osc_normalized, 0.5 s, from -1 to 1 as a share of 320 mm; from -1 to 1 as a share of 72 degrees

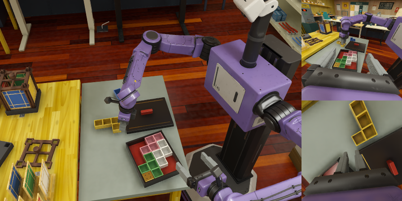R 586 -127 77, 16 -9 -98, -55 -84 -1, 22. L 472 263 254, 6 -98 -19, -99 -4 -12, 94. Base. Camera 818 673 1090, -30 -63 -72, -90 43 0

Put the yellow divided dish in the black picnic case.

[0.021, -0.147, -0.042, -0.035, -0.081, 0.184, 0.53, 0.000, 0.000, 0.000, 0.000, 0.000, 0.000, -1.00, 0.000, 0.000, 0.000]
